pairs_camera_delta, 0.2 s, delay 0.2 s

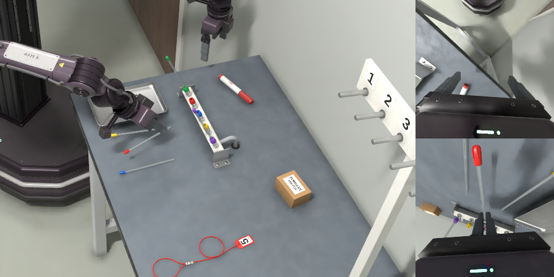R -125 -27 1823, 56 40 72, -63 -36 69, 5. L 19 -276 2059, -9 66 75, 46 -63 62, 110. Camera 1409, 9 -66 -74

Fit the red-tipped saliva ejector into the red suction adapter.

R: position x=+11 y=-25 z=+4 rotation rx=-17.3 ry=-2.9 rz=-20.8 grip=-5 | L: position x=+0 y=+0 z=+0 rotation rx=+0.0 ry=-0.1 rz=+0.0
